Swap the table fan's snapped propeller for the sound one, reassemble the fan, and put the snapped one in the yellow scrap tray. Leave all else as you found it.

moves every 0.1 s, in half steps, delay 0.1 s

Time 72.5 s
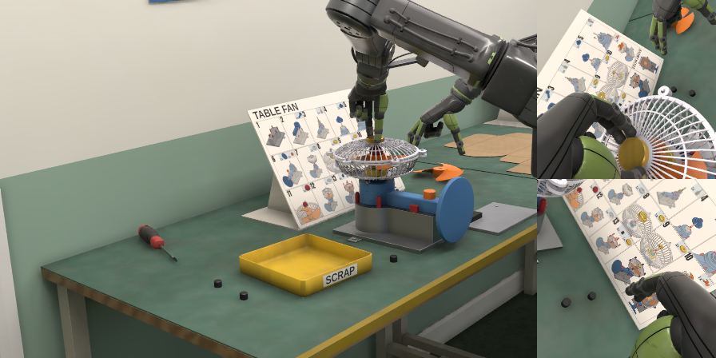C514 R597604712500600500402500522096t515488623i523606624m506606626r490540566l479539560e693535697 L555582659500600500502500400033t516477624i524430625m506428625r490460564l479461557e537508563

L501468498r500500497l500500498
L500462496t500492498m500504500r500500497l500500498
L500464496t500496499i500503500m500503500r500500497l500500498
L502470497t498508504i501498502m500499503r500500505l500501505
L499484497t499507504i501499502m500501502
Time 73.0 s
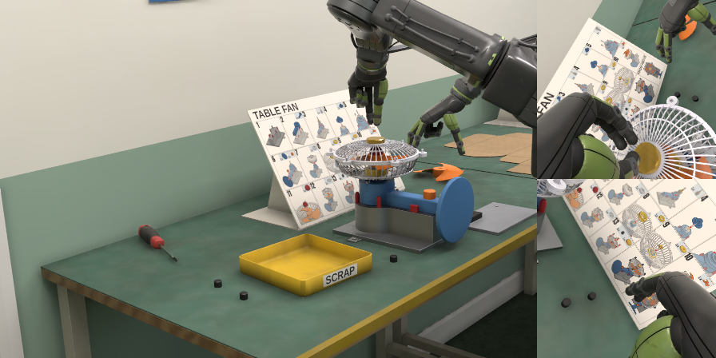C514 R597604712500600500402500522096t515488623i523606624m506606626r490540566l479539560e693535697 L555573659500600500502500400007t516460621i523440624m506438623r490460560l479460554e538506561

L499494497t499505503i501501501m500501502
Lt500497501i500504501m500504501
Lt500495500i500505500m500505500
Lt500495500i500505500m500505500
Lt500495500i500506500m500506500
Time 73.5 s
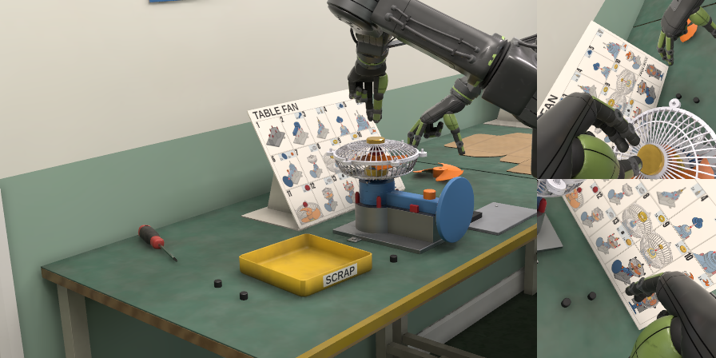C514 R597604712500600500402500522096t515488623i523606624m506606626r490540566l479539560e693535697 L555572659500600500502500400007t515463624i524442626m506441625r490460566l479461560e538506561

Lt500496500i500505500m500505500
Lt500496500i500505500m500505500
Lt500495499i499504499m500503499
Lt501489496i498507497m500505497r500499498l500499498
Lt502483493i497509496m499508496r500500497l501500497
